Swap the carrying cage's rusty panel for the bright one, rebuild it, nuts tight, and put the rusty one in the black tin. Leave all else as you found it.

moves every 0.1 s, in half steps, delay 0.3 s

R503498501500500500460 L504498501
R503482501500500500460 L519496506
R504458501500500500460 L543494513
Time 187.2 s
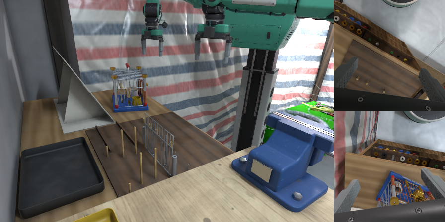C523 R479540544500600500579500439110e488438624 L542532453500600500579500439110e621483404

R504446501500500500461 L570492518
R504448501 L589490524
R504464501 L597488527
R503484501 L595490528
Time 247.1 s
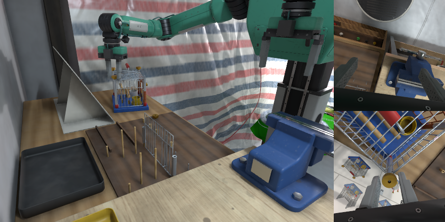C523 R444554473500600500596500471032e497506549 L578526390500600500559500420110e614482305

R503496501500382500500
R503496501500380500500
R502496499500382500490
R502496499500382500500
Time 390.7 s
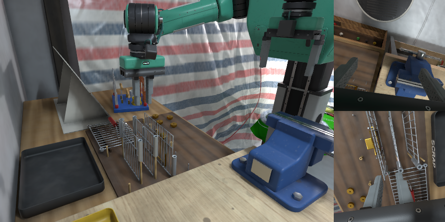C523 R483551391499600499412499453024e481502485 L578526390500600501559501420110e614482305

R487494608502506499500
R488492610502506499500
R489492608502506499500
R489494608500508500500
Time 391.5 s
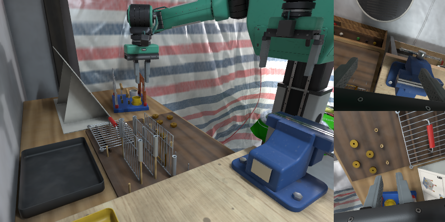C523 R477548438499600500408499461024e485497531 L578526390500600500559500420110e614482305

R488492604500506500500
R488492606500506500500
R489492608502506499500
R490492603502506499500
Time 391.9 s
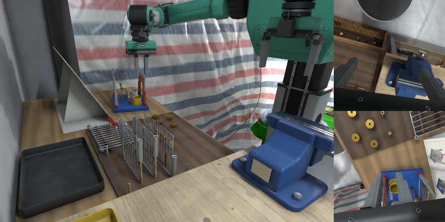C523 R474547462500600500406500466024e495490553 L578526390500600500559500420110e614482305

R489498601500506500500
R492504592500506500500
R496516567
R497522535
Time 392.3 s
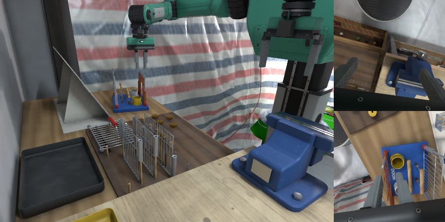C523 R471546486500600500405501470024e508480570 L578526390500600500559500420110e614482305

R499516515
R501504502501502502500
hold
hold
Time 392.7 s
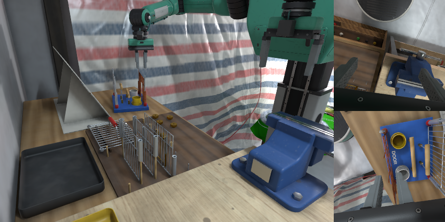C523 R470549501501600500404501472024e517474578 L578526390500600500559500420110e614482305

hold
R503498501
R503508501
R504528499
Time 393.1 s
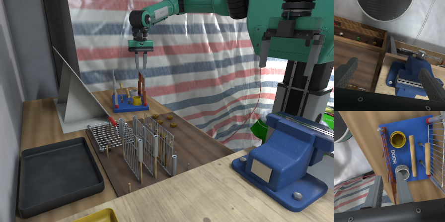C523 R469550501500600501404500473024e517474578 L578526390500600500559500420110e614482305

R506542498500498500500
R504546499
R504544501501498502500
R506540500
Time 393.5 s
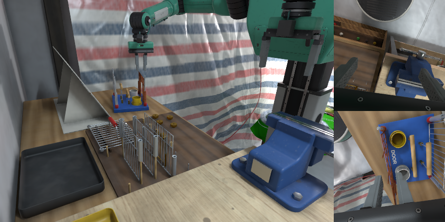C523 R469553501500600501404500473024e517474578 L578526390500600500559500420110e614482305

R504526499
R504512499
hold
R503496501
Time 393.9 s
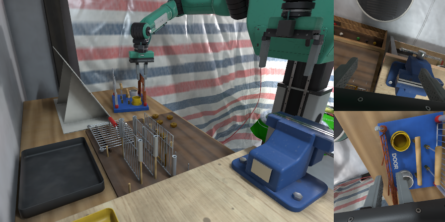C523 R470563501500600501404500472024e515476576 L578526390500600500559500420110e614482305

hold
R502496499500500500476
hold
hold
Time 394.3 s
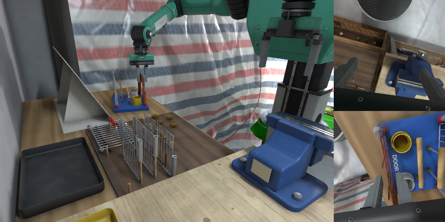C523 R470565501500600501404500472024e514477576 L578526390500600500559500420110e614482305

hold
R504498501
hold
hold
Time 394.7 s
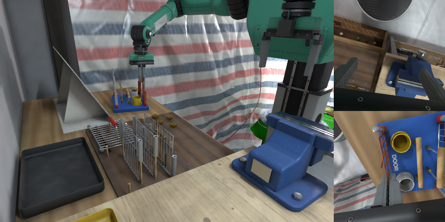C523 R470565501500600501404500472002e514477576 L578526390500600500559500420110e614482305

R504470501
R504438501
R504412499
R504398499
R504394499
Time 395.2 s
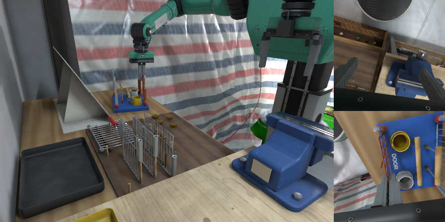C523 R470561501500600501404500472002e515476576 L578526390500600500559500420110e614482305

R503394497
R503396497
R503400497500498500500
R502416495
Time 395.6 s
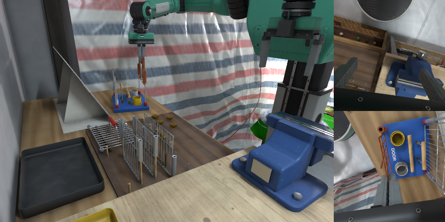C523 R470539501499600501404500472002e519472579 L578526390500600500559500420110e614482305

R501434485
R503456461500498500500
R503472435
R503486412501496502500e426536435
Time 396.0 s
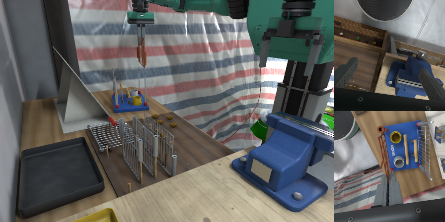C523 R470519500500600501404500471002e519471579 L578526390500600500559500420110e614482305

R502494397501494502500e420534422
R503500395500494500500
R504500397500494500500
R503502395
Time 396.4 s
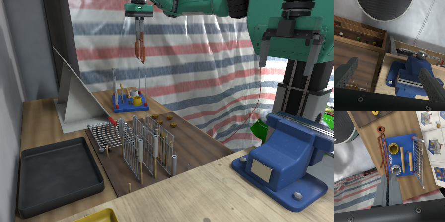C523 R470514484499600501405500469002e508478570 L578526390500600500559500420110e614481305

R504502397498496501500
R504500397498494501500
R505500394498494501500e455498401
R505502392500494500500e460478404
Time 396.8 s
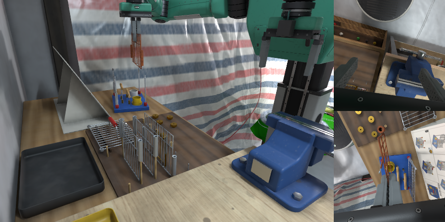C523 R470515461500600501406500466002e492484550 L578526390500600500559500420110e614482305

R503500395498494501500e467476406
R503500395498494501500e472486404
R502500397498496501500e479498397
R502500397499496503500e484498395
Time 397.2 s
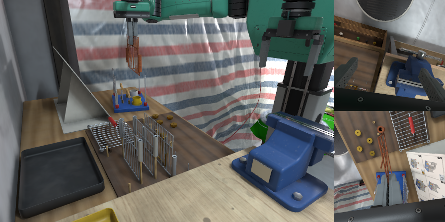C523 R470516438500600501408501461002e482485530 L578526390500600500559500420110e614482305

R504502397498494501500e489482398
R503502395498494501500e495476400
R502500397498496501500
R500502398498496501500
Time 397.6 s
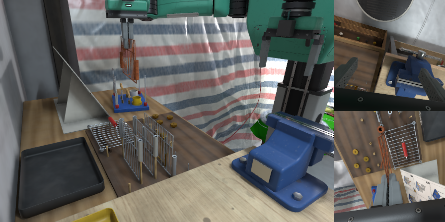C523 R470517415500600501409500458002e478482508 L578526390500600500559500420110e614481305

R501506396498494501500
R502514397499494503500
R502524402499494503500
R502540408498494501500
